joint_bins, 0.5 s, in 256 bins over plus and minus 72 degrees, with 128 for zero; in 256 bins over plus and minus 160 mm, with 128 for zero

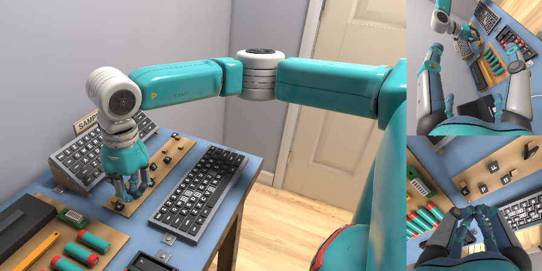R joints 77 32 -61 83 -100 97 46, 504 -107 59, -1 0 -100, -96 -29 1, 2, tips 0 -8 124, 9 0 124, 0 8 124, -9 0 124. L joints 43 66 -11 118 -71 67 -130, 439 201 261, 27 -80 -53, -94 -12 -31, 126, tips 0 73 123, 73 0 123, 0 -73 123, -73 0 123. Torso joints 410. Base. Camera 190 218 501, 36 -73 -58, -89 -45 2

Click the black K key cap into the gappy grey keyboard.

131 122 126 114 127 126 113 0 128 132 126 123 128 125 128 123 125 133 128 125 128 128 128 128 128 128 128 255 128 128 128 128 128 128 128 128 128 128 128 128 128 128 128 128
